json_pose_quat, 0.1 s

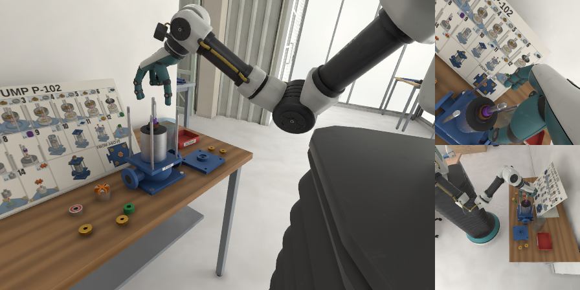R 514 -405 261, 0 0 -100, 98 -20 0, 76, tips 15 1 124, 23 90 125, 6 94 125, -10 40 66, -21 39 60. Base. Camera 218 204 435, 15 -90 -42, -97 -21 10
{"arm": {"position": [0.514, -0.405, 0.261], "rotation": [0.001, -0.776, -0.630, 0.000], "gripper": 0.076, "thumb": [0.015, 0.001, 0.124], "index": [0.023, 0.090, 0.125], "middle": [0.006, 0.094, 0.125], "ring": [-0.010, 0.040, 0.066], "little": [-0.021, 0.039, 0.060]}, "base": [0.000, 0.000, 0.000]}

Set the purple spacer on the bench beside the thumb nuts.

{"arm": {"position": [0.514, -0.405, 0.231], "rotation": [0.001, -0.776, -0.631, -0.001], "gripper": 0.055, "thumb": [0.015, 0.012, 0.124], "index": [0.023, 0.078, 0.125], "middle": [0.006, 0.082, 0.125], "ring": [-0.010, 0.040, 0.065]}}
